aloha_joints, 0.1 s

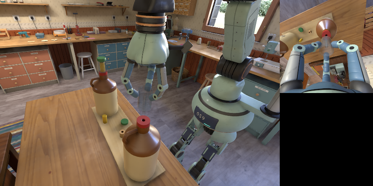R joints -4 21 69 -1 82 -35, 533 33 373, -1 0 -100, 78 63 -1, 32, tips 0 -23 146, 21 12 146, -22 13 146. Torso joints 279. Base. Camera 716 274 569, -47 -69 -55, -84 54 4
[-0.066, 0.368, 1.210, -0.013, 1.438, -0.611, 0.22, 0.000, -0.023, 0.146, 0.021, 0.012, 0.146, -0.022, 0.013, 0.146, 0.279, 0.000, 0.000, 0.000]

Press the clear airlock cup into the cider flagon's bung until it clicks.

[-0.066, 0.367, 1.214, -0.012, 1.434, -0.612, 0.12, 0.000, -0.008, 0.139, 0.001, 0.001, 0.135, -0.002, 0.002, 0.136, 0.279, 0.000, 0.000, 0.000]
